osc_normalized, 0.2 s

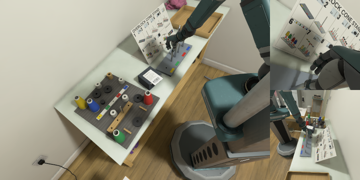R 551 252 915, -2 -1 -100, 90 44 -2, 26, tips 16 27 125, 21 68 125, 4 68 125. Base. Camera -231 465 1636, 55 7 -83, -5 -99 -11

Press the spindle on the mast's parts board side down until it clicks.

[-0.002, 0.004, 0.007, 0.000, 0.000, 0.000, 0.41, -0.001, 0.010, -0.004, 0.000, 0.000, 0.000, 0.000, -0.009, 0.000, 0.000, 0.000, 0.000]
